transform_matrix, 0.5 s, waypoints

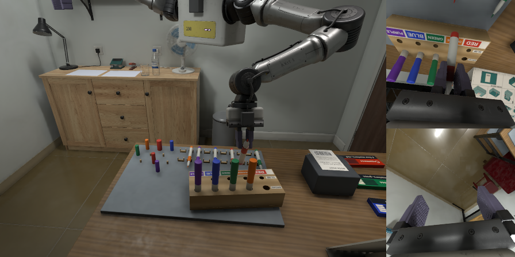R 565 -313 1306, 0 0 -100, 0 100 0, 94. L 428 511 946, 22 26 -94, -72 70 2, 17. Camera 911 791 1279, -62 -63 -47, -71 70 0
right matrix: -1.000 -0.001 0.001 0.565 -0.001 1.000 0.000 -0.313 -0.001 0.000 -1.000 1.306; gripper: 0.094
left matrix: -0.663 -0.716 0.220 0.428 -0.669 0.698 0.256 0.511 -0.336 0.022 -0.941 0.946; gripper: 0.017

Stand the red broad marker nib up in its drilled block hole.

right matrix: -1.000 -0.001 0.001 0.565 -0.001 1.000 0.000 -0.313 -0.001 0.000 -1.000 1.305
left matrix: -0.510 -0.734 0.449 0.428 -0.542 0.680 0.494 0.574 -0.667 0.009 -0.745 0.952; gripper: 0.014
